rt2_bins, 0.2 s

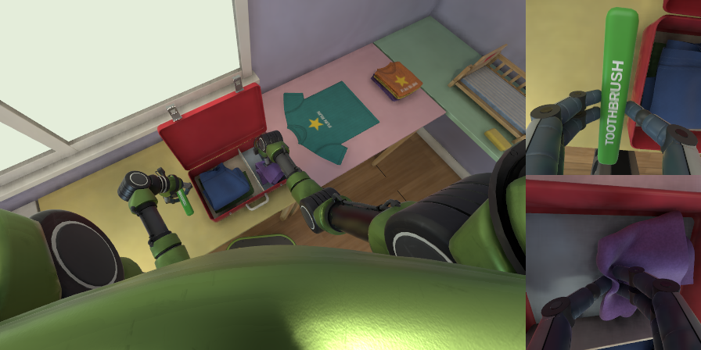R 525 -60 42, -15 -9 -99, -85 -50 17, 0, tips 0 -10 144, 12 8 146, -12 8 146. L 365 300 138, 0 0 -100, 42 -91 0, 24, tips 0 21 145, 12 -21 146, -12 -21 146. Base. Head -6 69. Camera 88 -5 1001, 36 -4 -93, -10 -100 0

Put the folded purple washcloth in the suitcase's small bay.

0 131 129 128 130 125 128 255 128 128 128 128 128 128 128 128 128 128 128 128 128 128 128 236 128 128 128 128 128 128 128 128 128 128 128 128 128 128
